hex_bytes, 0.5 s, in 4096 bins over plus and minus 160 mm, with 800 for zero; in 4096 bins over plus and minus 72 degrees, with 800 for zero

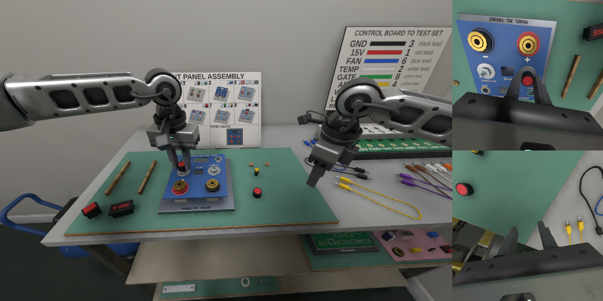R 239 297 278, 0 100 0, 73 0 68, 42. L -125 288 315, 0 100 0, -99 0 11, 25. Base. Camera 376, 0 60 80, 100 0 0

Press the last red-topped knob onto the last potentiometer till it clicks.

8097F77FF8008007E49EA8007FE7F0800800800AEB800800800
